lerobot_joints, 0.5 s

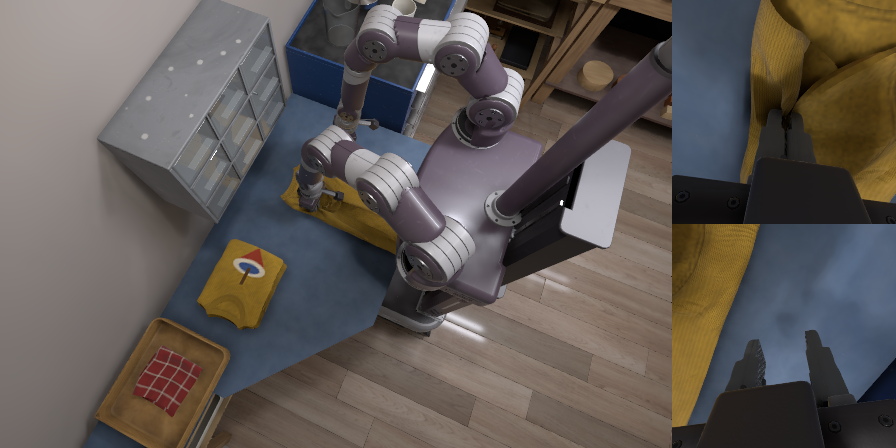R joints -4 46 40 88 -3 -1 -33, 420 -162 862, 11 1 -99, 63 -77 6, 39. L joints -22 69 33 65 -1 14 23, 428 43 780, 0 1 -100, -1 -100 -1, 6. Torso joints 843. Base. Camera 164 445 1957, 13 -30 -94, -91 -41 0
{"right_j1.pos": -4.2, "right_j2.pos": 46.1, "right_j3.pos": 40.4, "right_j4.pos": 88.2, "right_j5.pos": -2.6, "right_j6.pos": -1.1, "right_j7.pos": -32.7, "right_grip.pos": 42, "left_j1.pos": -21.8, "left_j2.pos": 68.5, "left_j3.pos": 32.8, "left_j4.pos": 64.9, "left_j5.pos": -1.3, "left_j6.pos": 14.1, "left_j7.pos": 22.6, "left_grip.pos": 7, "t1.pos": 843.0, "forward.pos": 0.0, "left.pos": 0.0, "turn_left.pos": 0.0}

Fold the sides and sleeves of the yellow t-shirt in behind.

{"right_j1.pos": -4.2, "right_j2.pos": 46.2, "right_j3.pos": 40.4, "right_j4.pos": 88.2, "right_j5.pos": -2.7, "right_j6.pos": -1.1, "right_j7.pos": -32.7, "right_grip.pos": 42, "left_j1.pos": -22.0, "left_j2.pos": 68.4, "left_j3.pos": 32.7, "left_j4.pos": 64.9, "left_j5.pos": -1.2, "left_j6.pos": 14.2, "left_j7.pos": 22.5, "left_grip.pos": 8, "t1.pos": 843.0, "forward.pos": 0.1, "left.pos": 0.0, "turn_left.pos": 0.0}
